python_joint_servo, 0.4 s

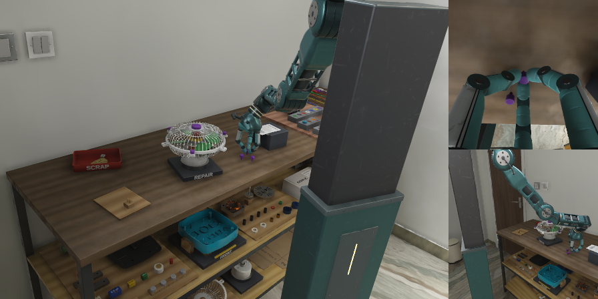R joints 15 32 47 39 -87 76, 531 -47 849, 0 0 -100, -10 -100 0, 9, tips 0 -12 152, 12 7 152, -11 6 152. Torso joints 803. Base. Camera -718 627 1530, 82 -37 -44, -38 -92 7
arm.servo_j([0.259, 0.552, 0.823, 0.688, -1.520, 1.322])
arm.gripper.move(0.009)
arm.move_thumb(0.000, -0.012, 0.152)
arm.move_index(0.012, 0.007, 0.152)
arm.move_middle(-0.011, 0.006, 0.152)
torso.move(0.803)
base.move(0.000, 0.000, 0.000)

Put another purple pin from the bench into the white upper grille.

arm.servo_j([0.171, 0.534, 1.046, 0.694, -1.653, 1.480])
arm.gripper.move(0.000)
arm.move_thumb(0.000, -0.001, 0.147)
arm.move_index(-0.002, -0.002, 0.144)
arm.move_middle(0.002, -0.001, 0.144)
